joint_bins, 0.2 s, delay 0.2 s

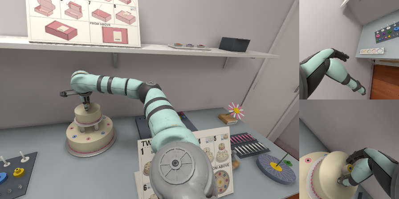R joints 73 76 -63 77 85 -88 95, 594 -484 234, 1 0 -100, 69 -72 1, 47, tips 13 9 104, 20 68 105, 6 69 105. L joints 15 131 17 98 146 -85 48, 408 365 507, 0 0 -100, -100 0 0, 81, tips 13 10 103, 18 -89 104, 3 -90 105. Torso joints 282. Base. Head -66 27. Camera 77 -84 617, 32 -81 -48, -91 -41 8

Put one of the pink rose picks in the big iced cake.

134 130 130 127 135 119 127 149 128 128 128 128 128 128 128 128 128 128 128 128 128 128 128 128 255 128 128 128 128 128 128 128 128 128 128 128 128 128 128 128
